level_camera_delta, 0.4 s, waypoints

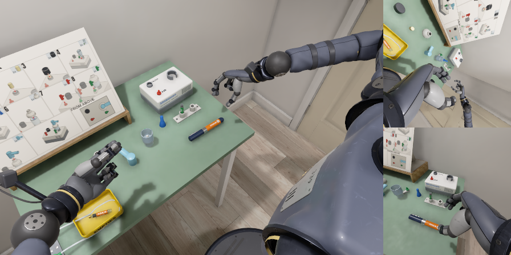R 113 656 631, -37 89 -28, -60 0 80, 50, tips 15 14 124, 24 79 126, 6 79 125, -10 40 66, -21 39 59. L -174 505 324, 67 -18 72, 31 -81 -50, 46, tips 15 -16 124, 24 -78 126, 6 -77 125, -10 -40 66, -22 -39 59. Base. Camera 786, 1 80 60, 100 -1 0

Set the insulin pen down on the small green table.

done
